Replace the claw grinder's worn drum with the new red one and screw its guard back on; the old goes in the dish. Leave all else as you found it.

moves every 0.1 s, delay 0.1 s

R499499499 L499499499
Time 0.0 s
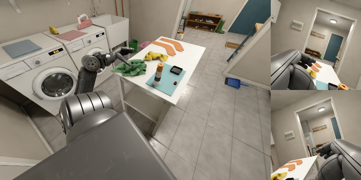C550 R617564283453536580571462559081t513490603i518589604m503590605r489590602l476588586e598601177 L496571366593537502490531406080t513510603i518411604m503411605r489410602l476412586e432616294 E553550

R499497499 L499498499
R499493499e500493500 L500493499e500493500
R499486499e500486500 L500486499e500486500
R499478499e500479500 L500477499e500478501
R499471499e501474501 L499471499e499474503
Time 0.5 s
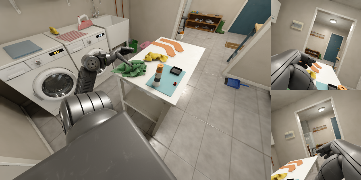C550 R617564283453536580571462559081t513490603i518589604m503590605r489590602l476588586e598601177 L496571366593537502490531406080t513510603i518411604m503411605r489410602l476412586e431617295 E553550

R500468499e502471502 L499468499e499472504
R500469499e501472501 L499470499e500472502
R500470499e501472501 L499470499e500472502
R499473499e500474500 L499473499e500473500
R499474499e500474500 L499473499e500474500
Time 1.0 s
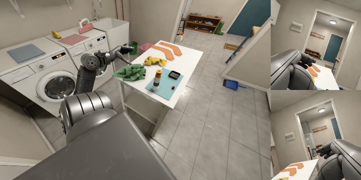C550 R617562283453537580571462559081t513490603i518589604m503590605r489590602l476588586e598601177 L496569366593537502490531406080t513510603i518411604m503411605r489410602l476412586e431617296 E553550

R499474499e500474500 L500474499e500474500
R499474499e500474500 L500474499e500474500
R499473499e500474500 L500473499e500474500
R499473499e500474500 L499473499e500474500
R500474499e500474500 L499474499e500474500
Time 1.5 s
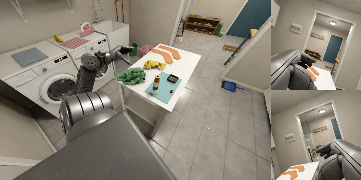C550 R617563283453537580571462559081t513490603i518589604m503590605r489590602l476588586e598600177 L496569366593537502490531406080t513510603i518411604m503411605r489410602l476412586e431616296 E553550

R500474499e500475500 L499474499e500475499
R500476499e499476500 L499476499e501475498
R499480499e497477499 L499480499e502477495
R499487499e497484499 L499487499e502484495
hold
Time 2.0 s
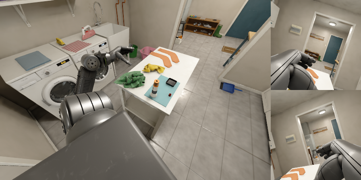C550 R617564283453536580571462559081t513490603i518589604m503590605r489590602l476588586e598601177 L496570366593537502490531406080t513510603i518411604m503411605r489410602l476412586e431617295 E553550

hold
hold
hold
B500499502
B501497506
B503493512
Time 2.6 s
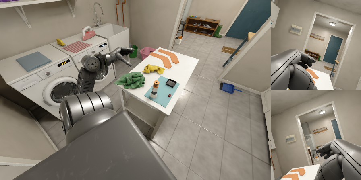C550 R617565283453537580571462559081t513490603i518589604m503590605r489590602l476588586e598601177 L496571366593537502490531406080t513510603i518411604m503411605r489410602l476412586e432616294 E553550

B505489518
B506485524
B507482529
B508479535
B510477540
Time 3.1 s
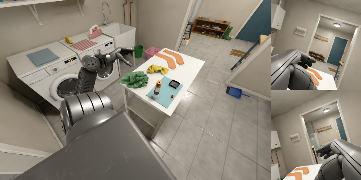C550 R618564283453537580571462559081t513490603i518589604m503590605r489590602l476588586e598601177 L496571366593537502490531406080t513510603i518411604m503411605r489410602l476412586e432616294 E553550

B511474546
B512470551
B514467555
B516465559
B517463564
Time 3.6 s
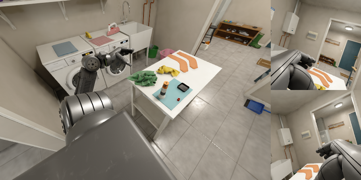C550 R618564283453537580571462559081t513490603i518589604m503590605r489590602l476588586e598601177 L496571366593537502490531406080t513510603i518411604m503411605r489410602l476412586e432616294 E553550

B517461568
B518459571
B519457574
B520456577
B521454579
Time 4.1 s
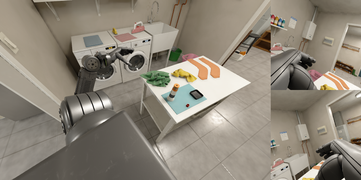C550 R618564283453537580571462559081t513490603i518589604m503590605r489590602l476588586e602601179 L496571366593537502490531406080t513510603i518411604m503411605r489410602l476412586e432616291 E553550

B522453581
B522452583
B522452584
B523451584
B523451584
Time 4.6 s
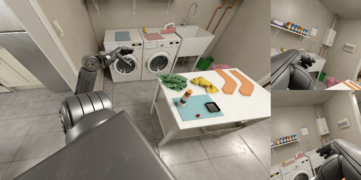C550 R617564283453536580571462559081t513490603i518589604m503590605r489590602l476588586e598601177 L496571366593537502490531406080t513510603i518411604m503411605r489410602l476412586e432616295 E553550

B523451585
B522452584
B522452583
B522453581
B521454580
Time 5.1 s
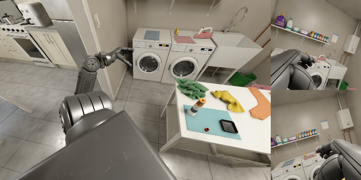C550 R617564283453536580571462559081t513490603i518589604m503590605r489590602l476588586e598601177 L496571366593537502490531406080t513510603i518411604m503411605r489410602l476412586e432616295 E553550

B520455578
B520456575
B519458572
B518461568
B517463565
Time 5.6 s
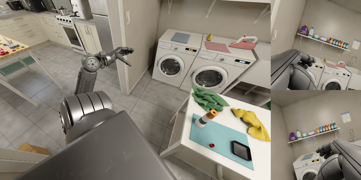C550 R617564283453536580571462559081t513490603i518589604m503590605r489590602l476588586e598601177 L496571366593537502490531406080t513510603i518411604m503411605r489410602l476412586e432616295 E553550

B515464561
B514467557
B513470552
B512473547
B510475542
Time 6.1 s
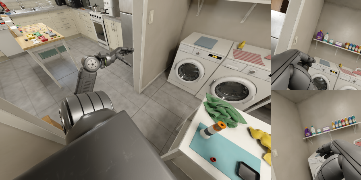C550 R617564283453536580571462559081t513490603i518589604m503590605r489590602l476588586e597601177 L496571366593537502490531406080t513510603i518411604m503411605r489410602l476412586e431616295 E553550

L499500500 B509478536
B507482531
B506485525
B505488520
B503492514
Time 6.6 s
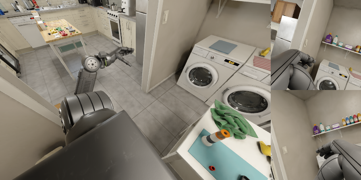C550 R617564283453536580571462559081t513490603i518589604m503590605r489590602l476588586e597601177 L496571366593537502490531406080t513510603i518411604m503411605r489410602l476412586e431616295 E553550

B501496508
hold
hold
hold
hold
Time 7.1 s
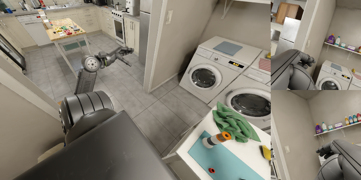C550 R617564283453536580571462559081t513490603i518589604m503590605r489590602l476588586e598601177 L496571366593537502490531406080t513510603i518411604m503411605r489410602l476412586e432616294 E553550

hold
E496500
E480498
E454496
E422494
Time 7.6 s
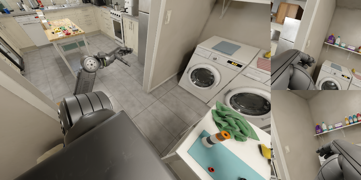C550 R617564284452536580570462560081t513490603i518589604m503590605r489590602l476588586e598601178 L495571366593537503491531405080t513510603i518411604m503411605r489410602l476412586e431616294 E553550

E392492
E368490
E351489
E343488
E344488
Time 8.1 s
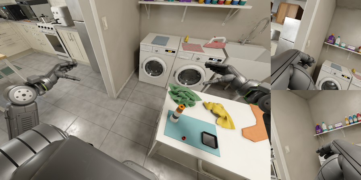C548 R577565332419537546533462586081t513490603i518589604m503590605r489590602l476588586e612601231 L431572345580537548538531413080t513510603i518411604m503411605r489410602l476412586e410617251 E524547

E353489
E372490
E397492
E429495
hold
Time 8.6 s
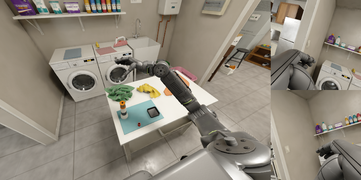C544 R476566354412536470457462582081t513490603i518589604m503590605r489590602l476588586e576603313 L370573252517537591590531470080t513510603i518411604m503411605r489410602l476412586e427618175 E475544

hold
hold
hold
hold
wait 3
Lr500504501
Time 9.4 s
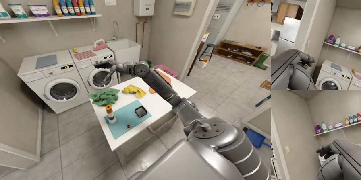C544 R460567349417536459446462575081t513490603i518589604m503590605r489590602l476588586e564603322 L368573234504537593593531483080t513510603i518411604m503411605r489410602l476412586e435619165 E467543

Li501500500m501500500r500524499l501513505
Li502500500r501551481l504539502
Lm502500500r502550460l506553481
Lr503529457l505540461
Ll503516465
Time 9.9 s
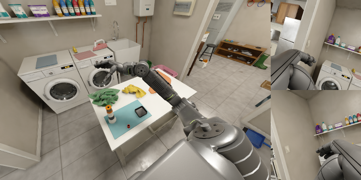C544 R460567349417536459446462575081t513490603i518589604m503590605r489590602l476588586e564603322 L368573234504537593593531483080t513510603i520411604m505411605r491465574l481461579e435619165 E467543

Ll501501483
Lr500499497l500499494
Lr500500498l500499497
Rr500496501
Ri501500500m501500500r500476499l501487505 Lr500500499
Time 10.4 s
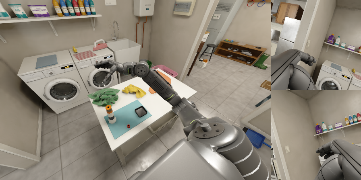C544 R460567349417536459446462575081t513490603i518589604m503590605r489590602l476588586e564603322 L368573234504537593593531483080t513511603i520411604m505411605r491466556l482467551e435619165 E467543

Ri502500500r501449481l504461502
Rm502500500r502451459l506447481
Rr503472456l505460461
Rr502493472l503484465
Rr500500490l501499483
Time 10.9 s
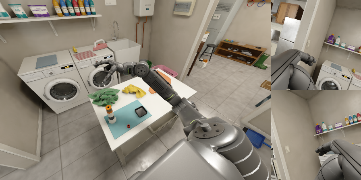C544 R460567349417536459446462575081t513490603i520589604m505590605r492534566l482533570e564603322 L368573234504537593593531483080t513511603i520411604m505411605r491466555l482467550e435619165 E467543

Rr500500498l500501494
R501504498499501498500t500504501i500493501m500496500r500500499 L504502502500501498500
R502514497497504493500t500510501i500487501m500490500 L510507511499503493500
R503528494496509485500t500511501i500493501m500488500 L518514522497505487500
R504542491497516475500t500506500i500496500m500494500 L526522535495509481500
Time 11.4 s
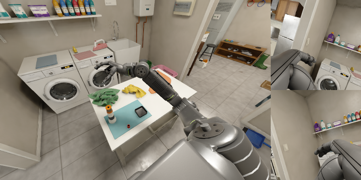C544 R460569349417540460446466577072t513496605i520579606m505583605r492534556l482532551e565603322 L370575236508537592594527481080t513511603i520411604m505411605r491466555l482467550e435619165 E467543

R505551489499523468500t500505500i500497500m500495500 L532528543494512477500
R505553489503529465500t500507501i500495500m500497500r500500499l500500499 L536532548494515476500
R505547491506530467500t500502500i501500500m500499500r499500500e483500507 L534530545495515479500
R504534493508524475500t500506500i500498500m500497500r500500499e483495509 L527524535496512484500
R503522495508517482500t501517499i500493500m500492499r500501498l501501498e487490511 L520517524497509490500
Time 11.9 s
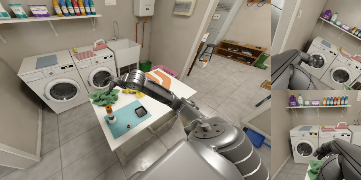C544 R462591345434574487465485592059t513504605i520576606m505576605r491534555l482532550e565602322 L384586254536537586593496463080t513511603i520411604m505411605r491466555l482467550e431617165 E467543

R502516495507512487500t500498500i500500499m500499500r500500501l501500500e493480515 L515512518498507493500
R500515494506510488500i500502500m500502500r500500501e498459526 L514510516499506494500
R499515493505509489500i500504500e499432535 L513510516499506494500
R500517494505509489500e493410538 L513511516499506495500
R503519496505510489500e482395533 L514512518498507495500
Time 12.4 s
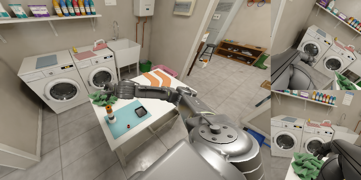C544 R461599343448585506479481596059t513504605i520575605m505575605r492534555l482532550e561590331 L390592263548535580588484454080t513511603i520411604m505411605r491466555l482467550e428617167 E467543

R504521496504511488500e466391523 L516514521498507495500e492501505
R506520498505511488500e450392511 L517515522498508495500e492502511
R508520501506512487500e439402498 L519516524499508495500
R508518503506512488500e435421488 L525520531499509495500
R507517503506512489500e437442483 L531526540498510495500
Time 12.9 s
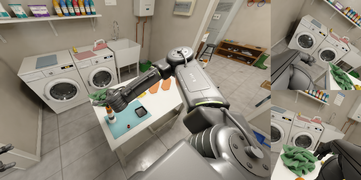C544 R462609342464591519489476597060t513503605i520575605m505575605r492534555l482532550e547548340 L398599272559532574581477445080t513511603i520411604m505411605r491466555l482467550e425618171 E467543

R505511502504508492500e454465485 L536530547498510497500
L539532550499509499500
L541532550500506502500
R502501499500501499500 L543532550502503504500
L543532549504500506500
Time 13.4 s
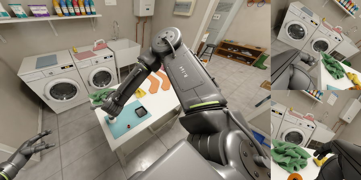C544 R464612343474593526496472596060t513503605i520575605m505575605r492534555l482532550e530532335 L413612292569532565572474436080t513511603i520411604m505411605r491466555l482467550e425624183 E467543

L542532549507498506500
L542533549510498506500
L542533549512498506500
R501499499 L542534549513499505500e524510528
L541533549513500504500e511505529
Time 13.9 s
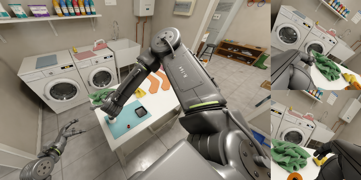C544 R464613343474593526496472596060t513503605i520575605m505575605r492534555l482532550e529533335 L430626313566529570575488435080t513511603i520411604m505411605r491466555l482467550e439631196 E467543

L537531545511502503500e494500529
L531527539509503502500e486497529
L523522530506503501500
L517516521503503501500
L510509512
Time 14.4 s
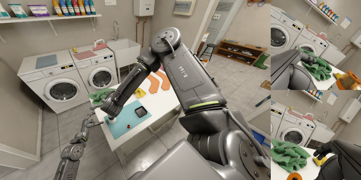C544 R464612343474593526496472596060t513503605i520575605m505575605r492534555l482532550e530532334 L443637329567521571573499431080t513511603i520411604m505411605r491466555l482467550e438632208 E467543

hold
hold
hold
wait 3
R501499498 L501498499
L501498498
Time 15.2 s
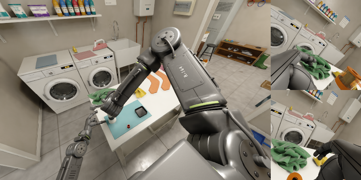C544 R464612342474593526496472596060t513503605i520575605m505575605r492534555l482532550e530532334 L445639333568521570572500430080t513511603i520411604m505411605r491466555l482467550e437631211 E467543

hold
hold
hold
R497504499494510499500t500501500i500498500m500498500e488500497 L508508501t500498501i500505501m500502500
R494509499488521497500t500502500i500499500e474496492 L516517504t500493501i500510501m500508500
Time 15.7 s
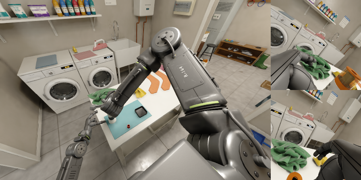C544 R464612342474593526497473596060t513503605i520575605m505575605r492534555l482532550e530532334 L445639332568521570572500430080t513511603i520411604m505411605r491466555l482467550e437631211 E467543

R492514499483531496500t500515499i500493500m500492499r500500499l500501499e460491485 L522521508t500489501i500514501m500512500
R490515499482536495500t500503500i500498500m500498500r500500501l500501500e457495484 L524520511t500488501i500511500m500512500
R489516498482538493500t500511500i500493500m500494500r500500499e457501484 L524516514t500493500i500504500m500505500
R490517497483538492500t500495500i500501500m500502501r500500501l500500501e455506482 L522512516t500496500i500502500m500505500
R491520497486533492500e458512483 L521508516i500499500m500501500
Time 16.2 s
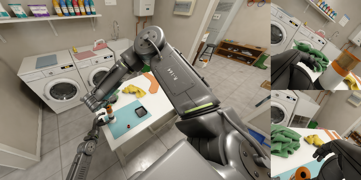C544 R461619342490599511540494591044t513513605i520569606m505569605r492534555l482533550e516531329 L455647337568521570572500430060t513497605i520426606m505424605r491466555l482467550e441632215 E467543

R493523497489527493500e464520487 L518505515t500490500i500505500m500505500r500500499l500500499
R495523497493517495500 L512502510t500498500i500501500m500502500r501500500l501500500
R498522498497509497500 Lt500490500i500505500m500506500r500500499l501500499
R500515498 Lt500503500i500499500m500499500r500500501l500501500
R501508499500501500500 Lm500499500
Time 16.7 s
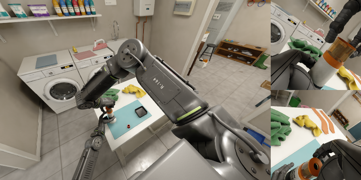C544 R459628341500600500566500576052t513507605i520572605m505572606r492534556l482533550e503538324 L460649342568521570572500430050t513491605i520429606m505428605r492466555l482467550e446632221 E467543

Ll500500501
hold
hold
L500500500t500498500i500502500m500503500
L501500500t500496500i500504500m500505500
Lt500496500m500505500
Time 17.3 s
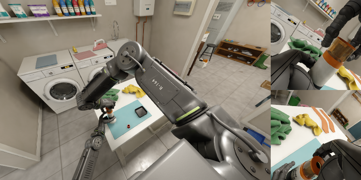C544 R459630341500600500566500575052t513507605i520572605m505572606r492534556l482533550e502539325 L460649342568521570572500430052t513493605i520429606m505429605r492466556l482467550e446632221 E467543

Lt500496500i500504500m500505500
Lt500496500i500505500m500505500
Lt500496500i500505500m500505500
Lt500496500i500505500m500505500
Lt500496500i500505500m500500499
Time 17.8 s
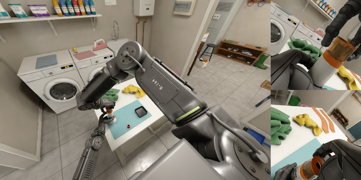C544 R459630341500600500566500575052t513507605i520572605m505572606r492534556l482533550e502539325 L460649342568521570572500430038t513487605i520436606m505436606r492466556l482467550e446632221 E467543

Lt500496500i500506500m500499500
Lt499500500i500506500
Lt500494499i500504499m500503500r500500499
Lt501480495i499510497m500510497r500500498l500500498
Lt503466489i498515495m499516495r500500497
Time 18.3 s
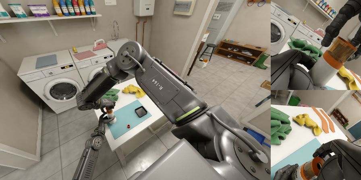C544 R459630341500600500566500575052t513507605i520572605m505572606r492534556l482533550e502539325 L460649342568521570572500430033t513485605i520441606m505437605r492466555l482467550e446632221 E467543

Lt504464486i498518494m499516494l501500498
Lt504465486i498519494m499517494r500500498l501500498
Li498519494m500517494r500500498
Lr500500498l500500498
Lr500500498l500500498
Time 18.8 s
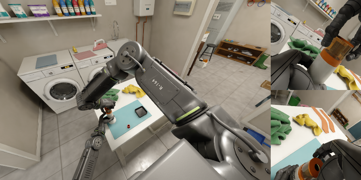C544 R459630341500600500566500575052t513507605i520572605m505572606r492534556l482533550e502539325 L460649342568521570572500430026t513480604i520443605m506440605r492466552l483467547e446632221 E467543

hold
Lr500500498l500500498
R499499498t500505500i500496500m500495500
R497498497
R497498496t500505500i500495500m500495500 Lr500499498l500499499
Rt500504500i500495500m500494500
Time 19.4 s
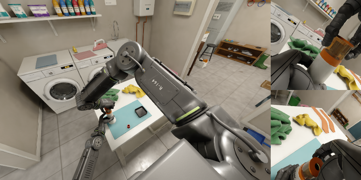C544 R458630341500600500566500575044t513511605i520568605m505567606r492534556l482533550e502539325 L460649342568521570572500430025t514479604i520443605m506440605r492466549l482467544e446632221 E467543

Rt500504500i500495500m500494500
Rt500504500i500495500m500494500
Rt500504500i500495500m500494500
Rt500504500i500494500m500499500 Lr499499499l500499499
Rt499500500i500499500m500498499
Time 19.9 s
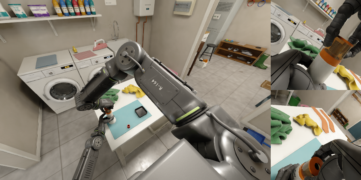C544 R458629340500600500566500575033t513515605i520561606m505560606r492534556l482533550e501539324 L460649342568521570572500430025t514479604i520443605m506440605r492465548l482466544e446632221 E467543

Rt501514497i499494498m500492497r500500498l500500499
R500500499500492500500t502527492i498488497m499486495l500500498
R500499499500478500500i499487497r500500497
R501499499500465500500t502526492i499486497m500486495l501500498
R501499499500458500500i499486496r500500498l501501498
R501499498500455500500t499529490i498484496m500486495r500500498e529497516
